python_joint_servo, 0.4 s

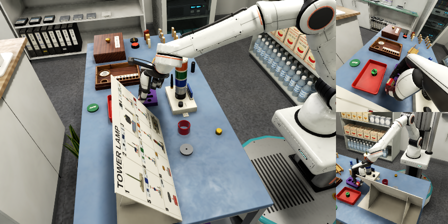R joints 14 32 82 -53 58 94, 751 -261 82, 35 8 -93, -10 -99 -12, 12, tips 21 43 177, 22 91 178, 9 62 92, -14 59 82, -30 58 74. Torso joints 355. Base. Camera 806 457 710, -16 -68 -71, -97 25 -2
arm.servo_j([0.243, 0.554, 1.433, -0.919, 1.015, 1.649])
arm.gripper.move(0.012)
arm.move_thumb(0.021, 0.043, 0.177)
arm.move_index(0.022, 0.091, 0.178)
arm.move_middle(0.009, 0.062, 0.092)
arm.move_ring(-0.014, 0.059, 0.082)
arm.move_little(-0.030, 0.058, 0.074)
torso.move(0.355)
base.move(0.000, 0.000, 0.000)

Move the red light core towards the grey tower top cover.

arm.servo_j([0.244, 0.550, 1.427, -0.911, 1.021, 1.619])
arm.gripper.move(0.000)
arm.move_thumb(0.023, 0.052, 0.175)
arm.move_index(0.023, 0.082, 0.176)
arm.move_middle(0.009, 0.064, 0.089)
arm.move_ring(-0.014, 0.061, 0.079)
arm.move_little(-0.031, 0.060, 0.072)
